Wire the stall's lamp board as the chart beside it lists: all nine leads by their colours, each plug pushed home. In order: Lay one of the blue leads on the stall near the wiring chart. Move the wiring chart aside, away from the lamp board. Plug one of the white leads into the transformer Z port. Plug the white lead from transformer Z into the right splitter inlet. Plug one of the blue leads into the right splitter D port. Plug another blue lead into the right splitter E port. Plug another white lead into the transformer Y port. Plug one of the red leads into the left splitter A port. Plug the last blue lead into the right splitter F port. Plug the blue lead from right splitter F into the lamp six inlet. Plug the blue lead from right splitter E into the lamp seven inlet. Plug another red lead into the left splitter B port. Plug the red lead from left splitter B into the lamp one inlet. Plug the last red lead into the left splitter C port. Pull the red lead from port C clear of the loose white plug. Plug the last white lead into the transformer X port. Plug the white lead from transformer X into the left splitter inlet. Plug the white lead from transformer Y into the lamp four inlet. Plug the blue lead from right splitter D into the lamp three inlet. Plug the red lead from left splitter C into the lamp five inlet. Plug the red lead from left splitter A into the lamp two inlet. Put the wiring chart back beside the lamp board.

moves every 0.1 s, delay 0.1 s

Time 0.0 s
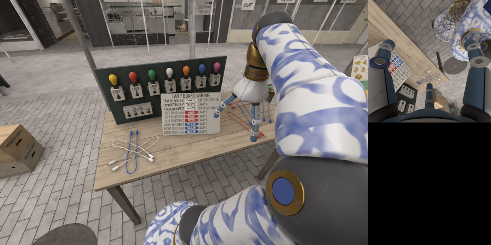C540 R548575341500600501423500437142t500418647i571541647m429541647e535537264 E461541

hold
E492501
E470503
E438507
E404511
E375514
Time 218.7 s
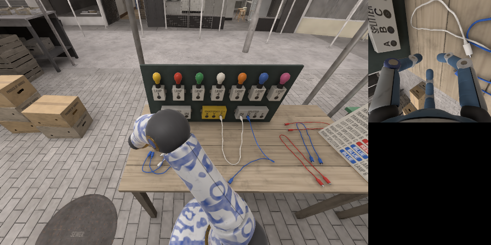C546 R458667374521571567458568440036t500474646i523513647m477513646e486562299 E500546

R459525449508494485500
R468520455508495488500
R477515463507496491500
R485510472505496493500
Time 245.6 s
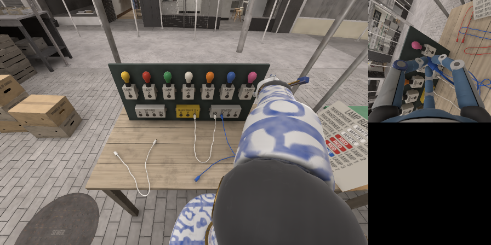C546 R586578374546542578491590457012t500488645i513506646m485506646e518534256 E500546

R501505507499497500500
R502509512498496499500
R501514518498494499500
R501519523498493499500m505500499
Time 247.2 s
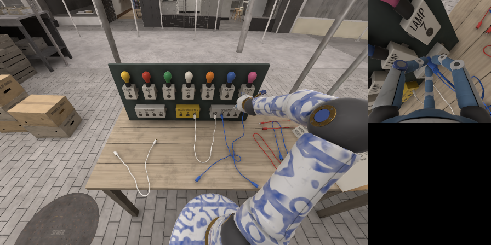C546 R583629413521555581518579442012t500488645i513506646m485507647e575549296 E500546

R494548510497500497500i494499498m506498497e548548522
R494544507497500497500e543549518
R494540504498500498500e537549515
R494537501498500498500e531548512
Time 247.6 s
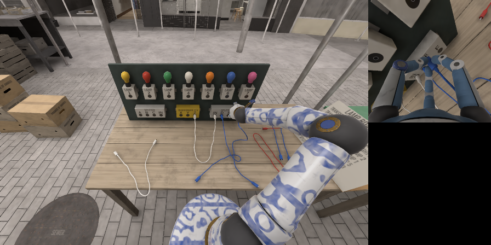C546 R581648417523558578521575437012t500488645i513506646m485506646e593569304 E500546

R495533499498500498500e525545509
R495530499e520542507
R495526498499500499500e515537506
R495521498499500499500e510529505
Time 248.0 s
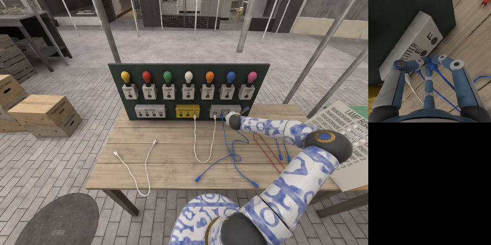C546 R578662416525560576523573435012t500488645i513506647m485506646e601586307 E500546

R496517497499500499500e507524504
R497511498e505516502
R499506499e502510502
hold
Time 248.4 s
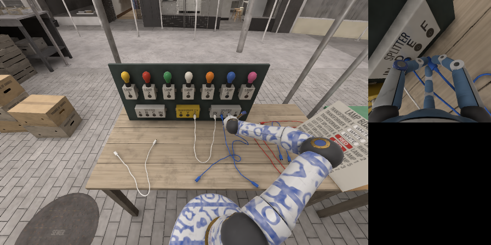C546 R577666415525560576524572435012t500488645i513506647m485506646e604593308 E500546

hold
hold
hold
R500499506t500502499i493498496m508498496
R501498513t500503498i491496495m510497495
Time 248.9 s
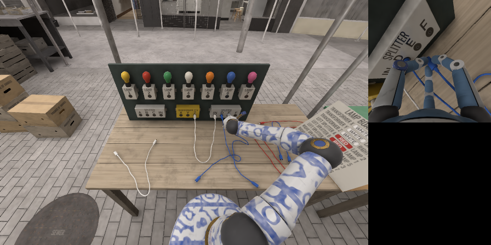C546 R577666416525560576524572435012t500488645i513506647m485506646e603593309 E500546

R501498517501500500500t500504498i490496495
R502498515t500503499
R501498509
Rm510497496
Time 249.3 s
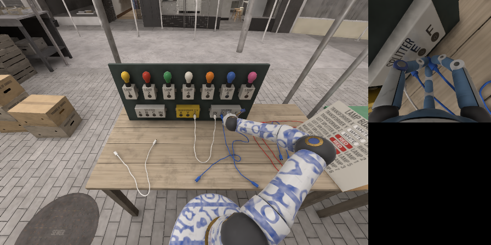C546 R578666422525560576524573435010t500490644i513505646m486506646e601594312 E500546

R500499501t500503499
hold
hold
R500500500503500500500
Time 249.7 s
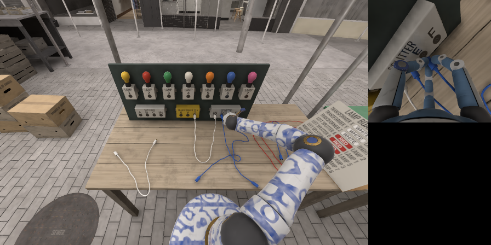C546 R578666423525560576524573436010t500490644i513505646m486506646e601594312 E500546

R500501501505499500500i489497495
R500501503504499500500
R500500504
R500500504m511496495
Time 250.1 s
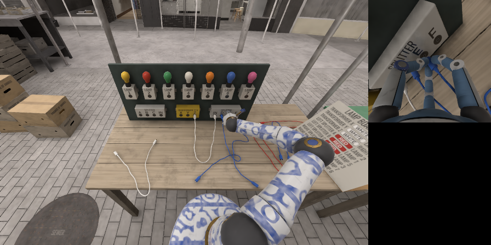C546 R578666423524556579524576439010t500490645i513505646m486506646e602597312 E500546

R500500504
R500500504
R500499504
hold
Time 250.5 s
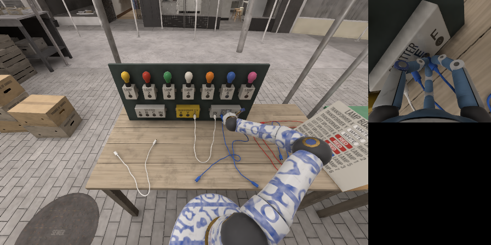C546 R578666425524556579525576439009t500491644i513505646m486506646e602597313 E500546

R500500503
Rt500502499
R499500502
hold
